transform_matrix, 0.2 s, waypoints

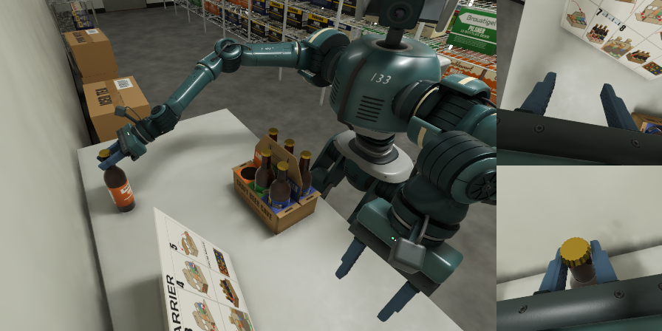R 786 -262 997, 90 -4 -43, -4 -100 -1, 31. L 506 392 1121, 31 2 -95, 11 -99 2, 61. Base. Camera 743 464 1507, -39 -65 -65, -86 51 1
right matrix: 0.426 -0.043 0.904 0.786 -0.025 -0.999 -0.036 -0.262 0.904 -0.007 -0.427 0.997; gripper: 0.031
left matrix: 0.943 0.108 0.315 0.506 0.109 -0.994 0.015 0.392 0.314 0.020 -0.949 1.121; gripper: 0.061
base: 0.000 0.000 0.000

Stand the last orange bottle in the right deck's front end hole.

right matrix: 0.430 -0.037 0.902 0.786 -0.023 -0.999 -0.030 -0.261 0.902 -0.007 -0.431 1.004; gripper: 0.020
left matrix: 0.942 0.107 0.317 0.505 0.109 -0.994 0.013 0.391 0.317 0.023 -0.948 1.121; gripper: 0.062
